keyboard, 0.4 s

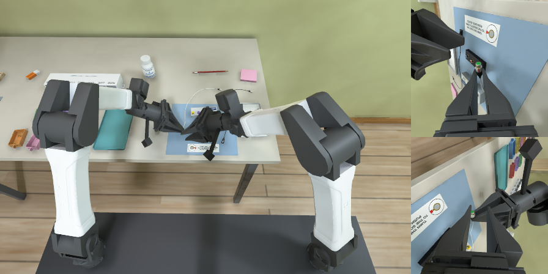R -68 609 393, -82 53 23, -47 -84 27, 26. L -92 640 439, 82 57 8, -55 82 -16, 9. Camera 691, 0 84 54, 100 0 0

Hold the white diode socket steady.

R> a3 f2 w3 L> d1 r1 w1 l2 x4
